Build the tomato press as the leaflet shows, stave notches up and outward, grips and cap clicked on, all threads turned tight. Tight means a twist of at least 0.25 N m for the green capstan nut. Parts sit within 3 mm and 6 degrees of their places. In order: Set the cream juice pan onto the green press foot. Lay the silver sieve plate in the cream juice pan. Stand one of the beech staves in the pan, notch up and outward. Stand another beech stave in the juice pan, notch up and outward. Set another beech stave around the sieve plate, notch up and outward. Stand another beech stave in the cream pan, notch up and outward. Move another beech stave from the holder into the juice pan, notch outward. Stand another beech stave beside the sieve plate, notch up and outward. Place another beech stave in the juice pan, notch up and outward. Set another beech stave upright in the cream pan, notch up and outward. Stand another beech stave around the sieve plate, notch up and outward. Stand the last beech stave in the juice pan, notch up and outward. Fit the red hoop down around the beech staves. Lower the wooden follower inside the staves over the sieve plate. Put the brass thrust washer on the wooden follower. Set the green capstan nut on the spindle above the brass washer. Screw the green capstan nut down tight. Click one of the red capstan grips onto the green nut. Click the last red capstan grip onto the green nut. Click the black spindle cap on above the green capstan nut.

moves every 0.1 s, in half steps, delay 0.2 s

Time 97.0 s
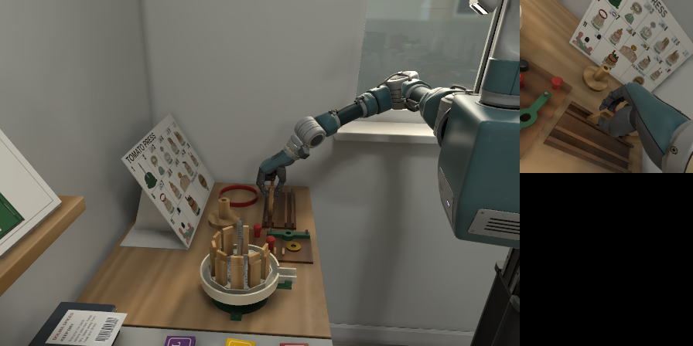C524 R513628499500600500401500511010t515534625i524559626m506559625r490540566l478540559e612553522

R495460417502490499500t502512496i498496498m500496498r500500497l501500498
R493472396502488499500t502515495i498493498m500493497
R492476395500488500500r500500497l501500497
R493476394500488500500i499492498m499493497r500500497e445490494
R493476394500488500500i499492497l500500498e438486494
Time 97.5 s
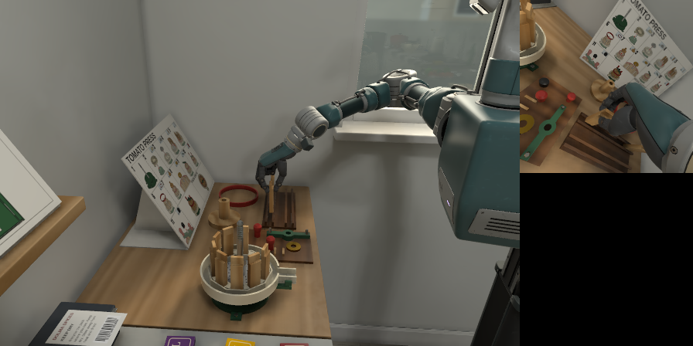C524 R511617482500600501400500503007t515536624i523559626m506558625r490540563l479540558e605552521

R493476394500486500500r500500497l500500498e433488490
R494478395500486500500e429492485
R494476395500488500500t501514495r500500497l500501498e423490479
R493476394498488501500e418490471
R493480394498488501500r499501498l500501498e418490468
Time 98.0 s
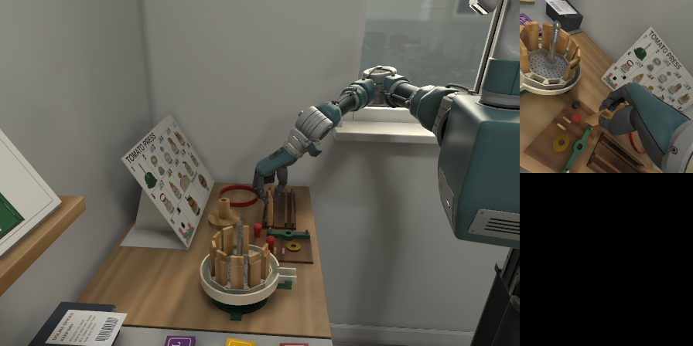C524 R509612455500600501400500492007t515536624i524558625m506558625r491540559l479540554e586549518

R493486394500486500500e412490458
R493490394500486500500e410494449
R493496396500488500500r500501499l500501499e414498444
R496512416500490500500
R496520440
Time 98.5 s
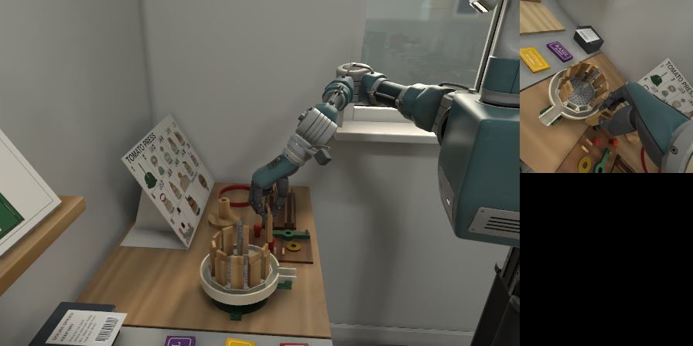C524 R507608428500600500402500481007t514536624i524558625m506558625r490541557l478541552e562546506

R500516468498496501500m500493497r500502499l500500499
R502508489
hold
hold
hold
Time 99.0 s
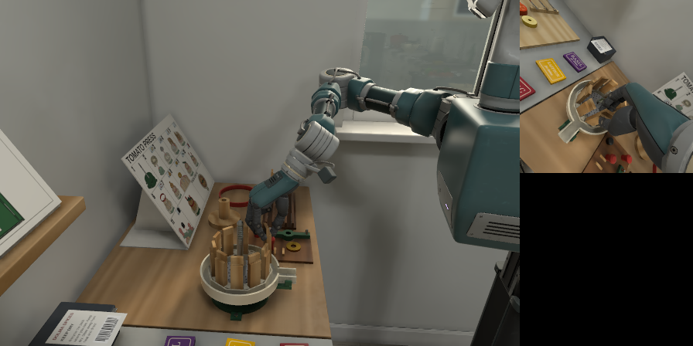C524 R506611418500600500403500476007t515536624i524558625m506558625r490543556l478542551e556549502

hold
R499504496501504504500
R499508496501506509500
R499510496
R501510497
R501516497
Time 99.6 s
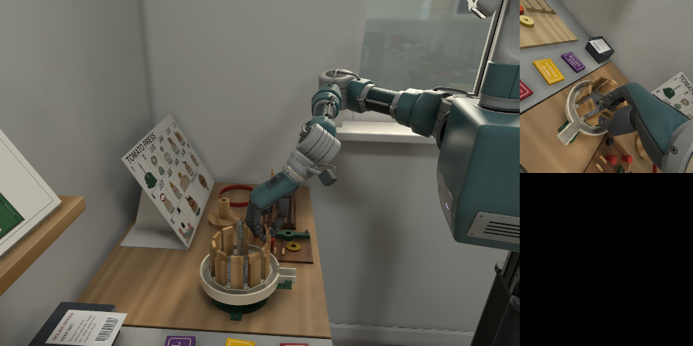C524 R505612418496600500402496479007t515536624i524558625m506558625r490543556l478542551e555551501

R502522496
R502524496
R502522499
R502514499
hold
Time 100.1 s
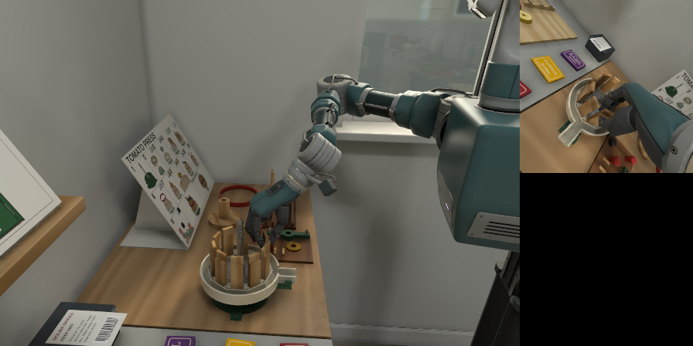C524 R505617417496600500402496479007t515536624i524558625m506558625r490543556l478542551e555554501

hold
Rt501510497i499495498m500495497
Rt500503499i500498499m500498499
R501498497t500499500i500501500m500501500
R501492497t500499500i500501500m500501500
R502468499t500499500i500502500m500502500
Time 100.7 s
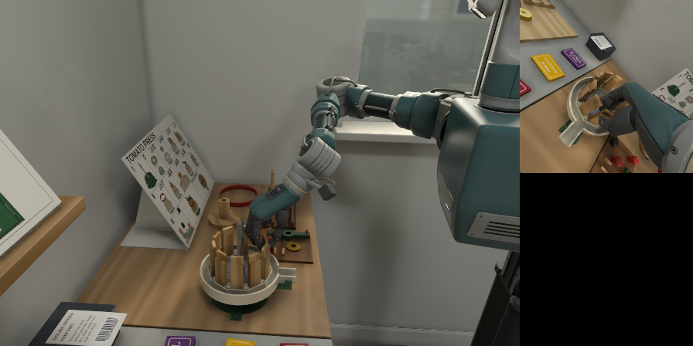C524 R505618417496600500402496479009t514534624i524559625m506559625r490543556l478542551e555555501

R502446506t500498500i500502500m500502500
R506454537503504501500t500494500i500506500m500505500r500499501l500499501e535466527
R509478574504506499500t501492500i500508500m500508500r500499502e564472548
R511496599504508499500r500498506l501498505
R511504606506508501500r500499504l501499504
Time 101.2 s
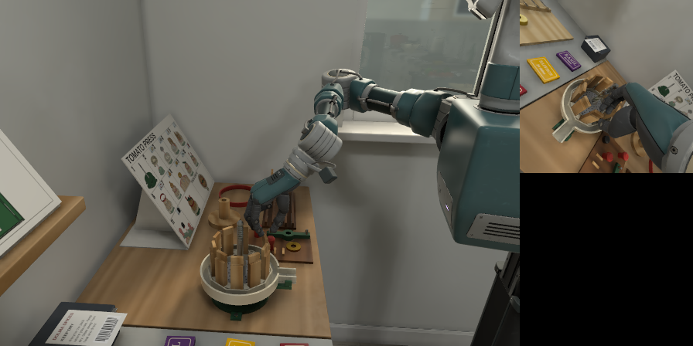C524 R506610425496600502402496481021t514529624i524565625m507565625r490542557l478541551e562549506

R512512603507508500500r500499506l501499506
R509512603506510498500t500499500r500499505
R509510603506510498500r500498503l500500503e586500531
R510510604507508500500r500500502e589498529
R510508604507508500500r500500501l500500501
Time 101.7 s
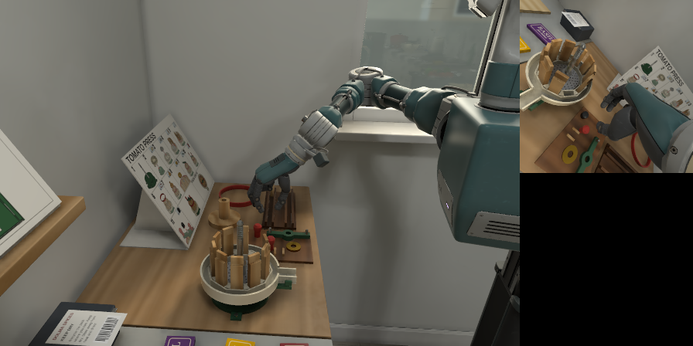C524 R509612453497600507401497489028t515525624i524568625m507569625r490540565l479539559e585549518

R511510606506510498500
R510510604506510498500
R510510604506510501500
R510510604507508500500
R510510604506508498500
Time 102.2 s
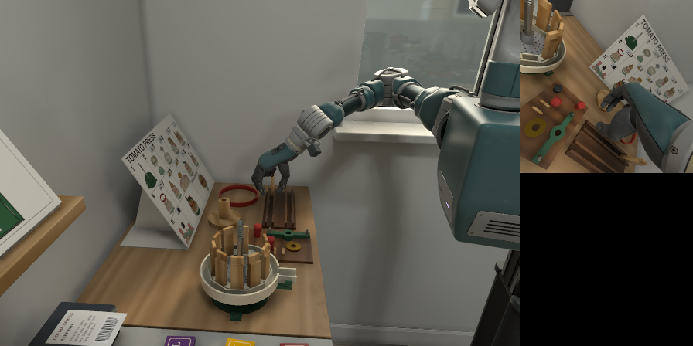C524 R511615482498599512400498497028t515525624i524568625m507569625r490540566l478539559e605551521

R510508604506510498500
R510508604507510500500
R510508604507510500500
R509510603506508498500
R510510597504508499500
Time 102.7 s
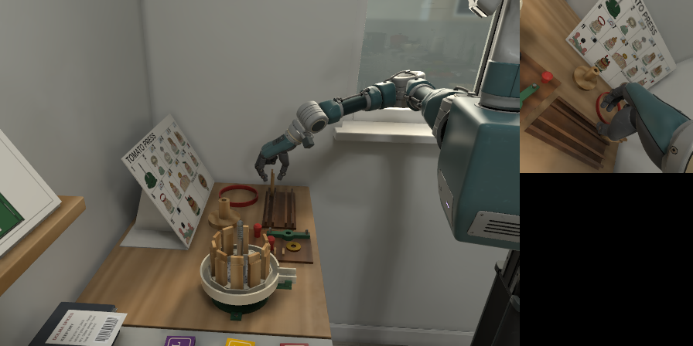C524 R514618510500598518400499505028t515525624i524568625m507569625r490540566l478539559e616553521

R509508588504508499500
R507504568504506499500
R504502545504504499500
R505500521
hold
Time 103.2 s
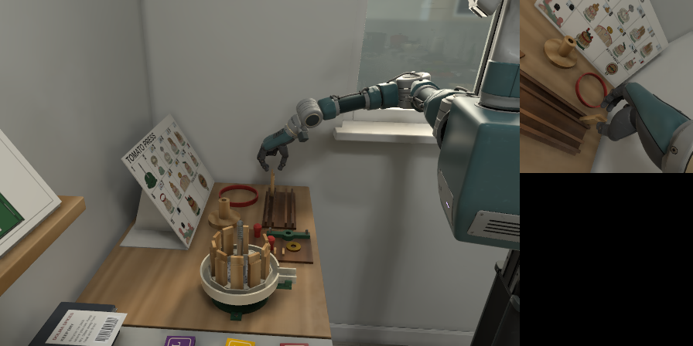C524 R515620531502598520401500510028t515525624i524568625m507569625r490540566l478539559e619553521

hold
hold
R499520496500498500500t500502500i500497500m500497500
R501538494500496500500t500505500i500495500m500495500
R502544496i500495500m500495500
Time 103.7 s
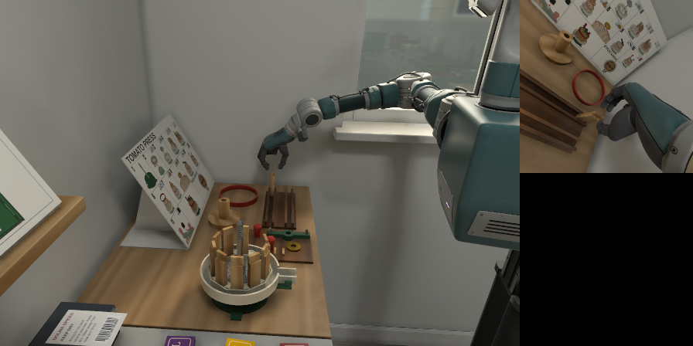C524 R516621531502598521401500510027t515525624i524568625m507568625r490540566l478539559e619553521

R502534499t500504500i500495500m500495500
R503520498t500504500i500495500m500495500
R502506496501500502500i500495500m500495500
Rt500504500i500495500m500495500
R502494496t500504500i500495500m500495500
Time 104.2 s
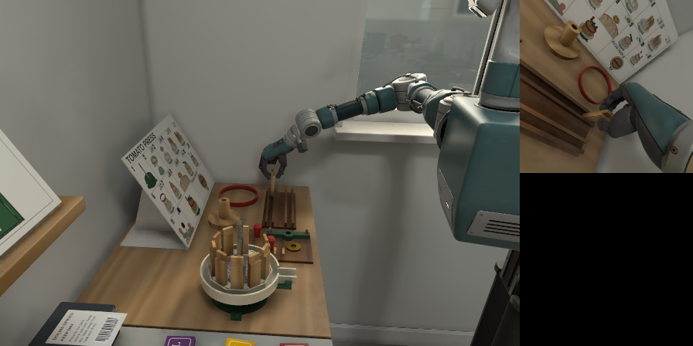C524 R516629531502598521400500509012t515532624i524559625m507560625r490540566l478539559e617555521

R500470493t500499500m500494500
R498448482500496500500t500505499i499498499m500498499
R494450448500488500500t501512496i498496498m499497497r500500498l501500498
R491468415500478500500t501517494i498495497m499496496r500500497
R489482394500474500500t501515495r500500497l501500497
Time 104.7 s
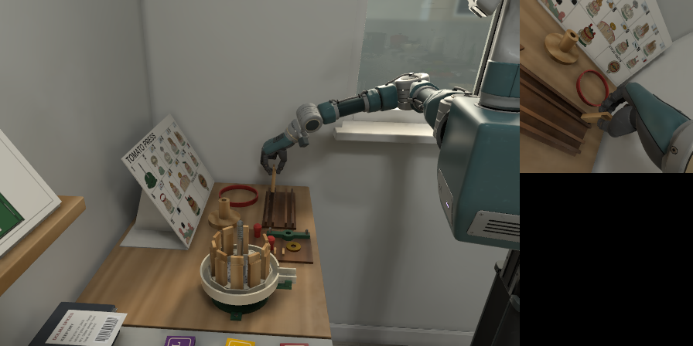C524 R515621527500598521400499505008t515533625i524557625m507557625r490540565l479539559e619554521

R487486391500472500500i499492497m500493497r500500497
R488486390500472500500r500500497l501500498
R489484391500472500500r500500497l500500498
R488484392500472500500
R488486392499472498500r500500497l500500498
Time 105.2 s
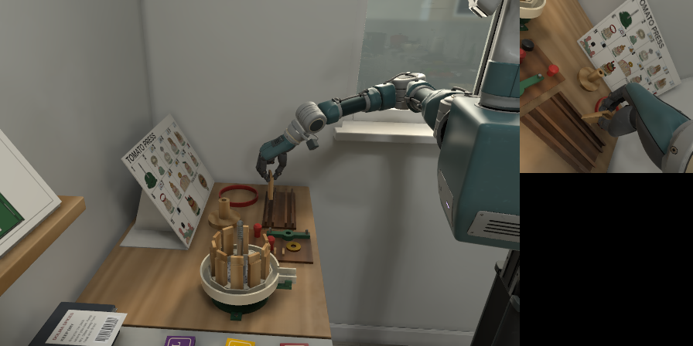C524 R511617500495598521402499481007t515535624i524557625m507557625r490540561l479539555e614554522

R487486391499472498500
R489486391500472500500r500501498l500501498
R489486391500472500500
R488486392498472501500
R488486392500474500500r499501499l500501499
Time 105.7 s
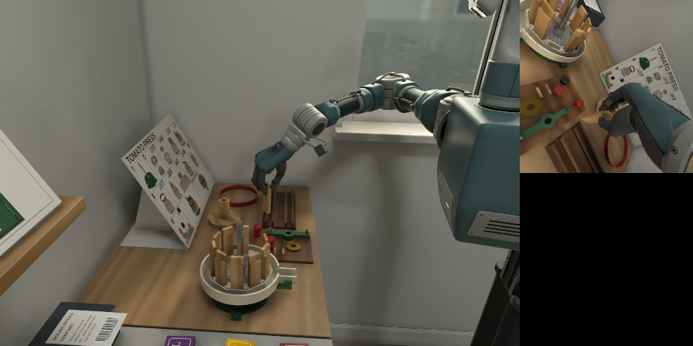C524 R508614472491598520410500457007t515535624i524557625m507557625r491540558l479540552e600554521

R489486391500474500500
R488484392500472500500
R488486392498472501500m499492497r500502499l500501499
R488486392498472501500
R488488397500474500500
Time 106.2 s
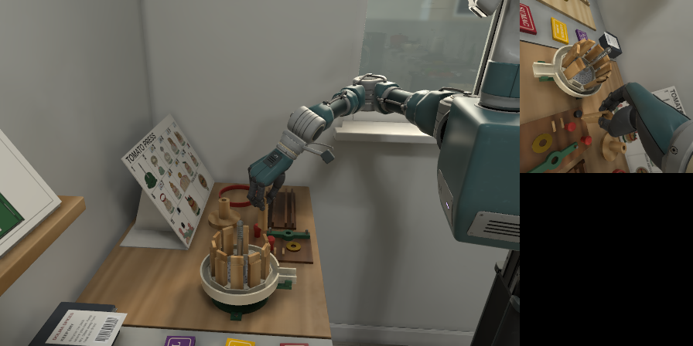C524 R504610445486598517423500436007t515535624i524557625m507557625r490542556l478542551e580555516

R491500415500478500500
R495516438500484500500
R499516467
hold
Re494416494
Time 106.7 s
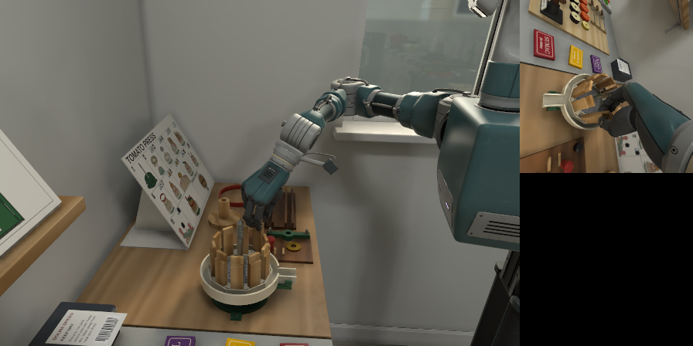C524 R501611426484598514435500424007t515535624i524557625m506557625r490543556l478542551e565557508

hold
R499494498500500500500
R503502498
hold
hold
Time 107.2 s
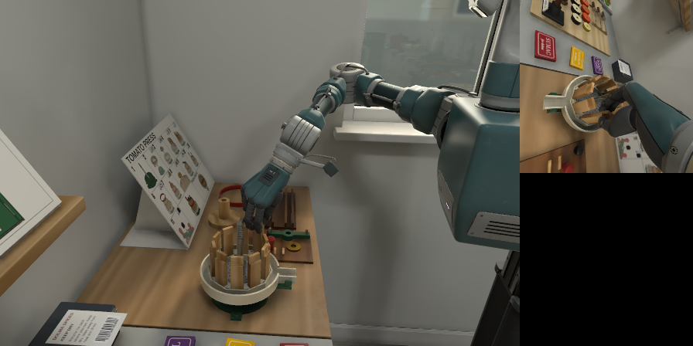C524 R501611426484598514435500424007t515535624i524557625m506557625r490543556l478542551e564546507

hold
R500502493499498503500
R499506491499496506500
R500510493501498504500
R501512497
R502518499
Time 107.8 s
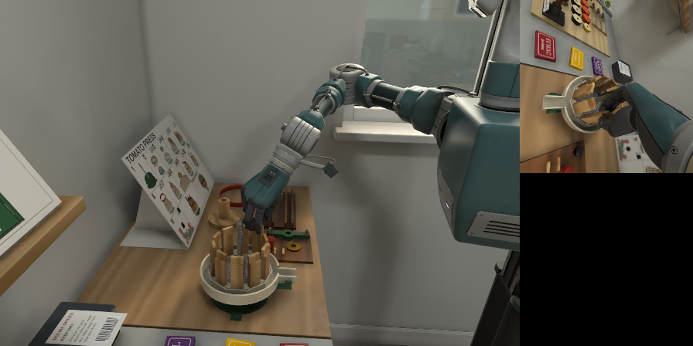C524 R501612425482597513436498423007t515535624i524557625m506557625r490543556l478542551e564547507

R503522498
R502524496e497506499
R502522496e496506498
R501514497
hold
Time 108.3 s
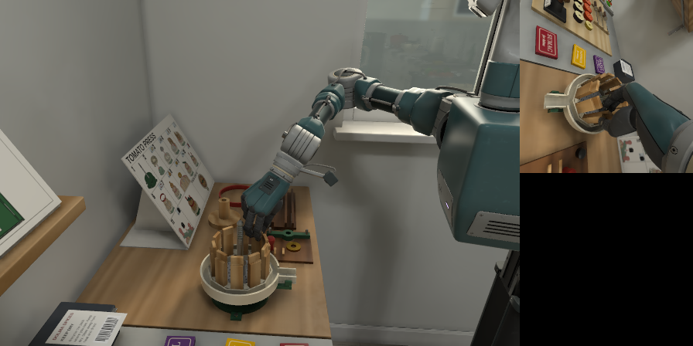C524 R501618425481597514436498423007t515535624i524557625m506557625r490543556l478542551e563550507

hold
Rt501510497i499495498m499494497
R501498497t500503499i500498499m500498499
Rt500499500i500501500m500501500
R502492499t500499500i500501500
R502466499t500499500i500502500m500502500
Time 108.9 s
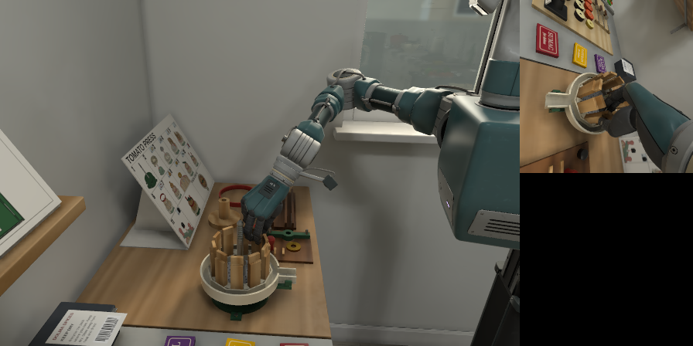C524 R501618425481597514436498423009t515533624i524557625m506557626r490543556l478542551e563550507

R498440508500504500500t500498500i500503500m500502500
R489440541499518498500t500494500i500507500m500507500r500499501l500499501
R480458581499534496500t500495500m500507500r500499502
R474474604498542494500t500497500i500505500r500498506l501498505e552486527
R472484608496544493500r500499504l501499503e550488524
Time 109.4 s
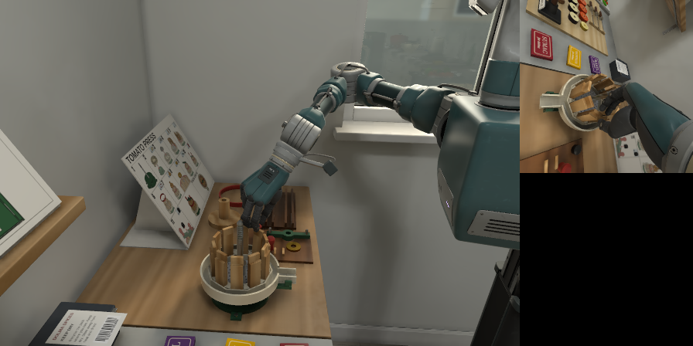C524 R500608431483598514430498429019t515529624i524563625m506563626r490542556l478542551e569545510

R472496608497546495500l501499505
R472508608497546495500r500498503l500499504
R473522607497546495500r500498503l500499504
R475532606497546495500r500499503l500500502
R476540603496546498500
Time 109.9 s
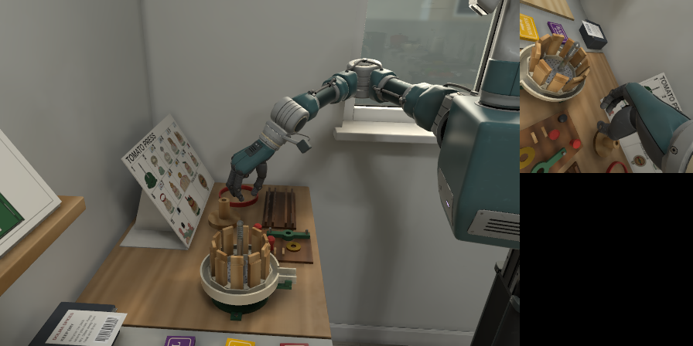C524 R492607460495599515407501462024t515527624i524566625m506566626r490540563l478539558e580545516

R476540603496546498500r500501501e511516505
R476542603496544498500r500501501e504514502
R476542603496544498500r500501501e497514499
R476544603494544499500e494520499
R476540603496544501500r500500501e488518496
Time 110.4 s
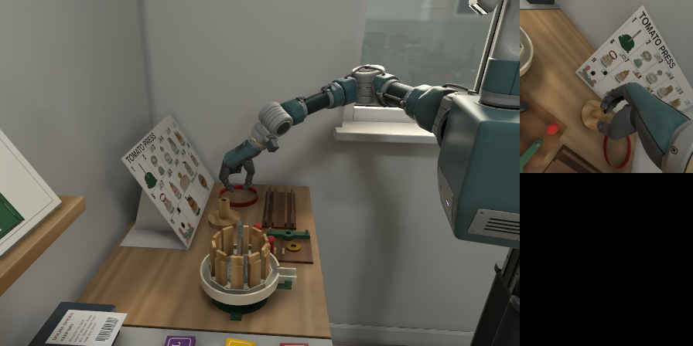C524 R486618488503599510400503502024t515527624i524566625m506566626r490540565l478539559e582550517

R476542603496546501500e480516492
R476542603496546501500e473520489
R477542602496544501500
R477540602496544501500
R477540602497544502500
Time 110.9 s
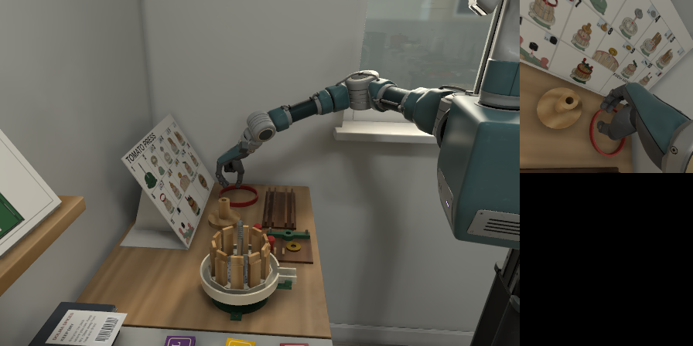C524 R480629515507600502409505541024t515527624i524566625m506566626r490540566l478539559e577554515

R478538597497542502500
R484530576497534502500
R488520554498524504500
R493510526499512503500
hold
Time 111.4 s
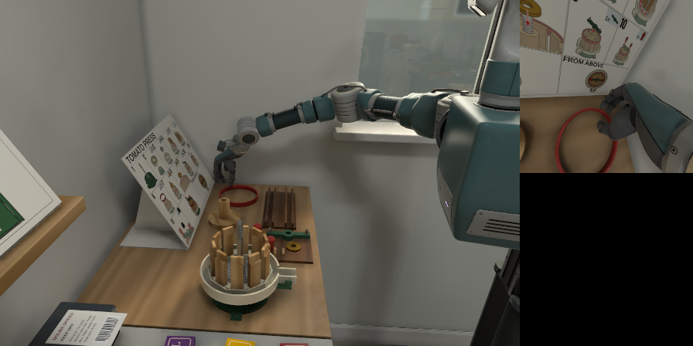C524 R474639539506600495429508570024t515527624i524566625m506566626r490540566l478539559e567562509

hold
hold
hold
hold
R502512496m500499499
R502526496t501509498i499496499m500495498r500500499l501500499
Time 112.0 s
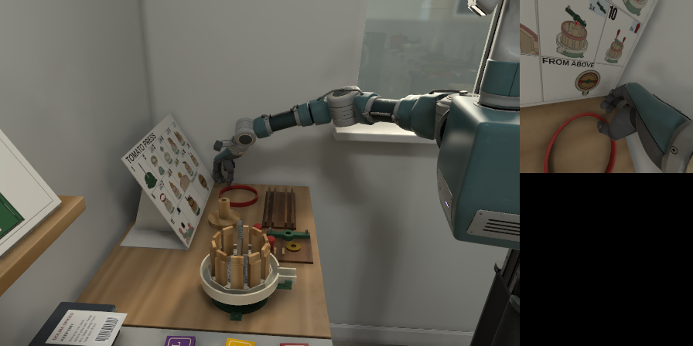C524 R474640541505600495431507572024t515527624i524566625m506566626r490540566l478539559e566563508

R502532496t500502500i500499500m500498500r499500500l501500500e487516487
R501524497t501506499i499497500m500497500r500500499
R503512498t502516495i499492498m499493497r500500497l500500498
Rt500501500i500499500m500499500r500501500l500500501
Rt499493502i501503501m500504501r500500501
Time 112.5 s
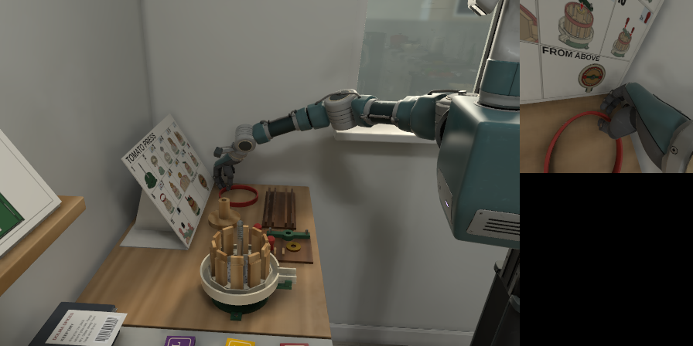C524 R474646541505600495431507572014t515533623i523563625m506562625r490540565l479539559e564566506

Rt499488503
Rt499494502m500503501
hold
hold
R502496496
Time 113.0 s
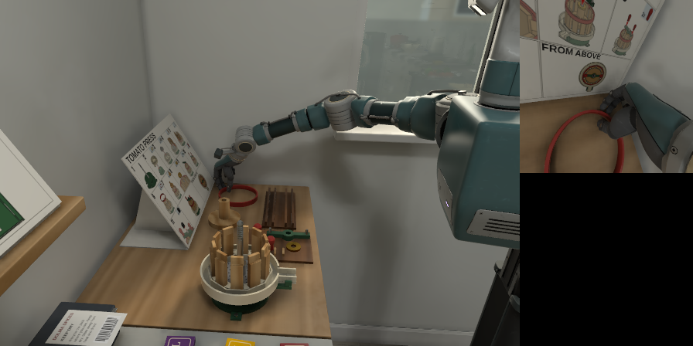C524 R474646541505600495431507572020t515529625i524564625m506565625r490540566l479539560e564566507

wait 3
Rt500508499i500495500m500495500
hold
Ri500495500m500495500
Rt500504500i500495500m500495500
Rt500503500i500495500m500495500
Rt500503501i500494500m500499500
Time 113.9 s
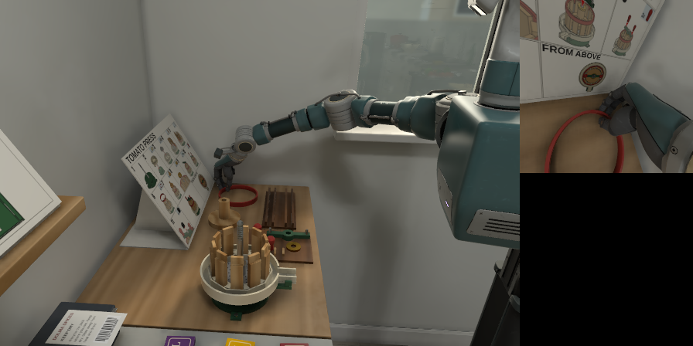C524 R474646541505600495431507572007t515536624i524559626m506559625r490540566l479539560e564565507

Rt500504500i500494499
Rt501507498i499496498m500495498
Rt503523489i496488495m499487494r500500498l500500498
Rt506537478i495481490m499481489r500500497
R501488497499500498500t507540474i495478489m498480488r500500497l501500497
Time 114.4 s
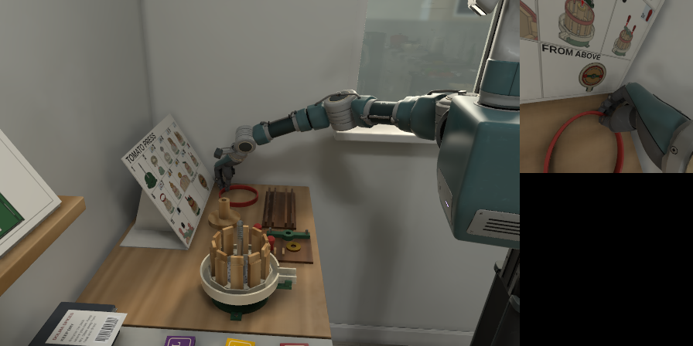C524 R474646541505600495431507572000t515540625i524554626m506556625r490540566l479539560e564566507

R501470497494500494500t507540475i496478488m499480488r500500497
R499448488492500491500i497477488r500500497l501501497
R502430467488500489500i496478489r500500497
R501422441488498489500t507541474i495480490r500500497l500500498
R503422423r500501497l500500498
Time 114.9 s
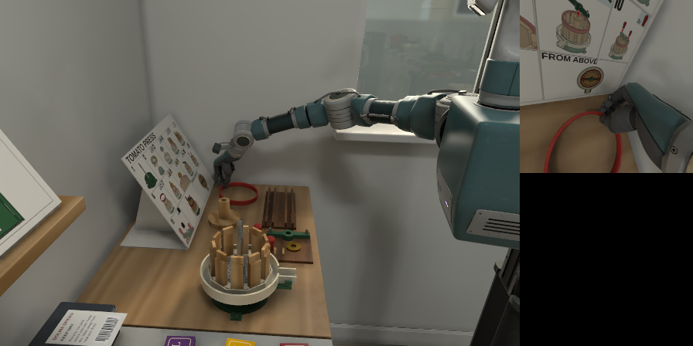C524 R474640540509599491431513572000t515540624i524552625m507554624r490540561l479540555e564562507

R506426412498498497500e511456512
R506426409r500501498l500501498e508456509
R505426407499498498500e504456502
R505426407499496498500
R505428407r499501499l500501499
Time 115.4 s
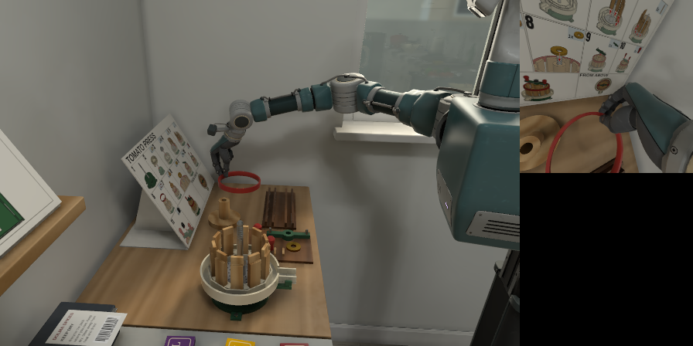C524 R474621520513598487431518570000t515540624i523553625m507554624r490541557l479541552e568550510

R503426408500498500500
R502426407500498500500
R504430406499496498500r500502499
R504436403e478468481
R504446398499498498500e475468478
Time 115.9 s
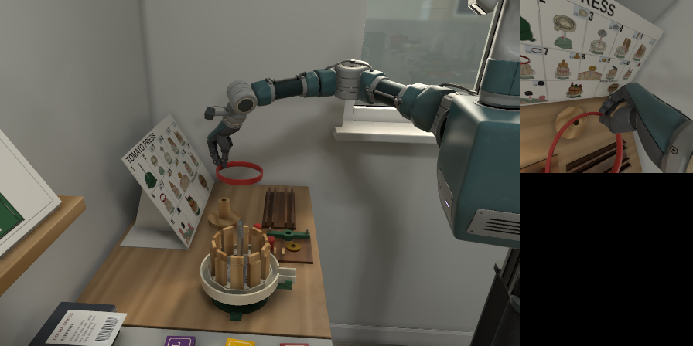C524 R475602496513598488429518568000t515540624i523553625m507554624r490542556l478542551e567542509

R505458393499498498500e467474472
R504474388499496498500e463484470
R505484386e460486466
R505492386e453490459
R505496386499498498500e453490455
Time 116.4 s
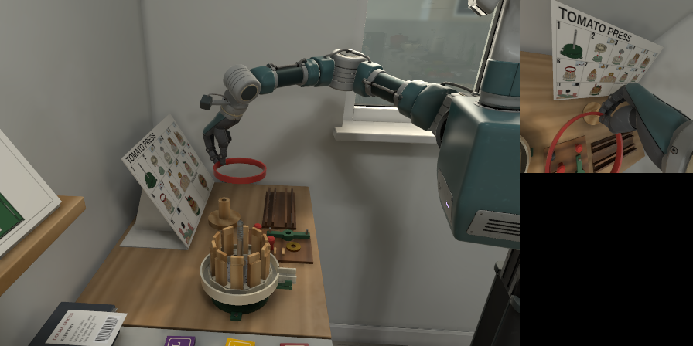C524 R476592470513598488427518566000t515540624i523553625m507554624r490543556l478542551e558535501

R505500386499496498500e452490450
R507498385
R507498385499496498500
R505508393
R503524408
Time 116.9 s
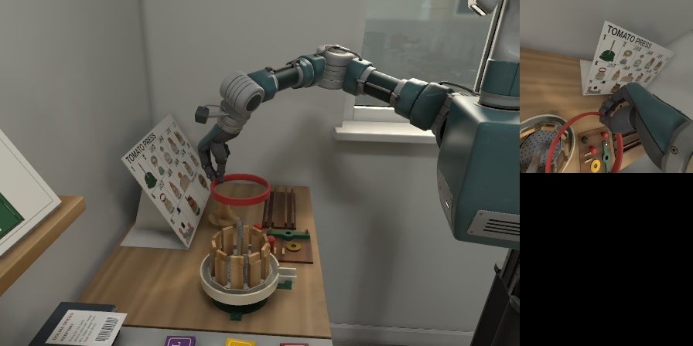C524 R477591440514598488426519565000t515540624i523553625m507554624r490543556l478542551e546533488

R504542437
R504558471e483526482
R504554492e492524496
R502526499e497512499
hold
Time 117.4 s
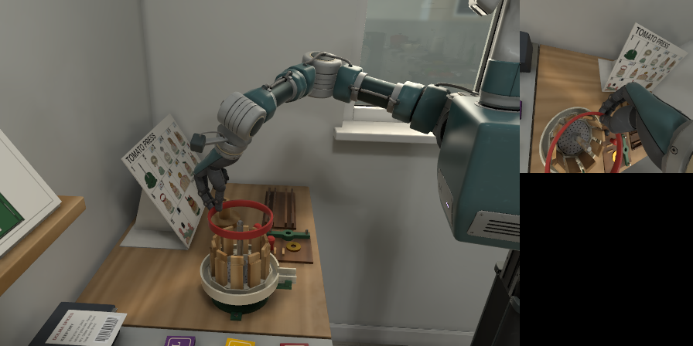C524 R477602424515598488425519564000t515540624i523553625m507554624r490543556l478542551e539538480

hold
R502498496500498500500
Ri496481491
hold
R502498499
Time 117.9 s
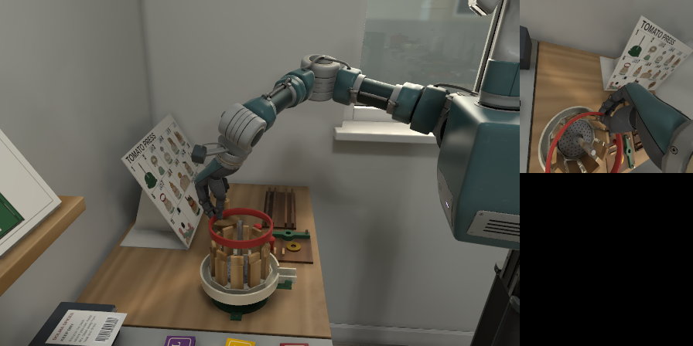C524 R477603424515598488425519563000t515540624i523553625m507554624r490543556l478542551e539538480

Ri495483491
R502500499
hold
Ri496480490m498481489
hold
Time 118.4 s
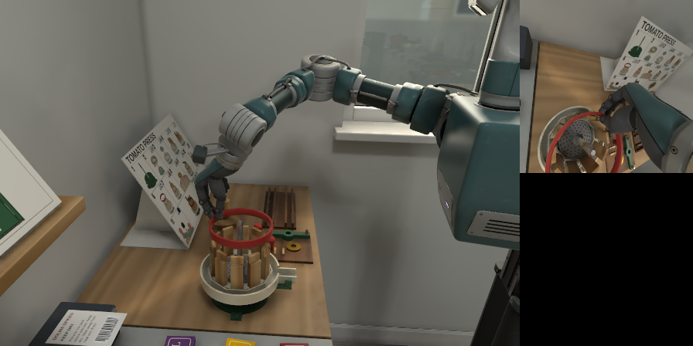C524 R477604424515598488425519563000t515541624i522554625m507554624r490543556l478542551e539538480

hold
Ri494481490l502497503
hold
Rl502497503
hold
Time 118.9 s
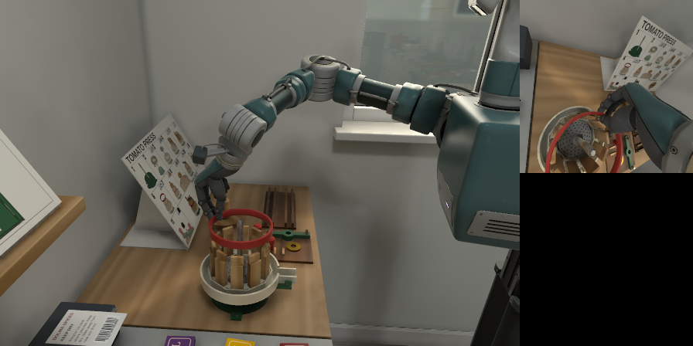C524 R477604424515598488425519563000t515541624i524553625m506554625r490543556l479540553e539538480

hold
hold
hold
R502498499
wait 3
R505504497502506503500
R508512497504510507500
R508518497504510507500
